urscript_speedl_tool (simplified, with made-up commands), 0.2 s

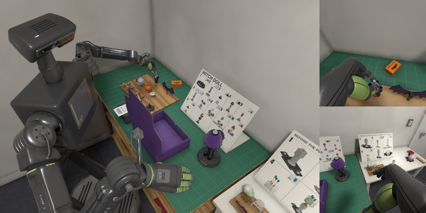R 26 606 351, 6 86 50, 99 -1 -12, 96, tips 15 -12 123, 21 106 124, 4 106 125, -13 107 122, -28 104 102. L -38 822 1245, 45 87 -21, -41 0 -91, 0, tips 15 -39 124, 16 -58 125, 6 -45 63, -10 -43 56, -22 -41 51. Base. Camera 954, -1 68 74, 100 1 0

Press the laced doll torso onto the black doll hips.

right: speedl(in_tool([-0.001, -0.002, -0.001, 0.00, 0.00, 0.00]), a=5)
right: rq_move(0)
right: set_thumb([0.000, 0.000, 0.000])
right: set_index([0.000, 0.000, 0.000])
right: set_middle([0.000, 0.000, 0.000])
right: set_ring([0.000, 0.000, 0.000])
right: set_little([0.000, 0.000, 0.000])
left: speedl(in_tool([0.166, 0.094, -0.075, 0.01, 0.00, -0.04]), a=5)
left: rq_move(255)
left: set_thumb([0.000, 0.000, 0.000])
left: set_index([0.000, 0.000, 0.000])
left: set_middle([0.000, 0.000, 0.000])
left: set_ring([0.000, 0.000, 0.000])
left: set_little([0.000, 0.000, 0.000])
set_base([0.000, 0.000, 0.00])
